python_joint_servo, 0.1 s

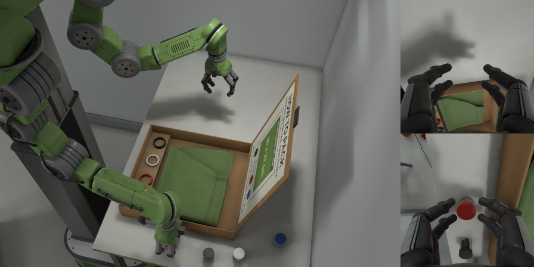R joints 11 -26 38 76 146 107 46, 377 -255 37, 0 0 -100, 1 100 0, 42, tips 18 -29 147, 18 29 146, -18 29 147, -18 -29 146. L joints 19 -24 47 88 133 133 -74, 424 307 181, 12 0 -99, 99 -11 12, 59, tips 19 38 147, 18 -37 146, -18 -37 147, -18 37 147. Torso joints 837. Base. Camera 575 -666 1220, -14 58 -80, 97 23 0
right.servo_j([0.191, -0.448, 0.662, 1.323, 2.549, 1.863, 0.798])
right.gripper.move(0.042)
right.move_thumb(0.018, -0.029, 0.147)
right.move_index(0.018, 0.029, 0.146)
right.move_middle(-0.018, 0.029, 0.147)
right.move_ring(-0.018, -0.029, 0.146)
left.servo_j([0.340, -0.410, 0.827, 1.538, 2.328, 2.325, -1.290])
left.gripper.move(0.059)
left.move_thumb(0.019, 0.038, 0.147)
left.move_index(0.018, -0.037, 0.146)
left.move_middle(-0.018, -0.037, 0.147)
left.move_ring(-0.018, 0.037, 0.147)
torso.move(0.837)
base.move(0.000, 0.000, 0.000)

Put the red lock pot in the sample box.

right.gripper.move(0.033)
right.move_thumb(0.018, -0.024, 0.147)
right.move_index(0.018, 0.024, 0.146)
right.move_middle(-0.018, 0.024, 0.147)
right.move_ring(-0.018, -0.024, 0.146)
left.gripper.move(0.058)
left.move_middle(-0.018, -0.038, 0.147)
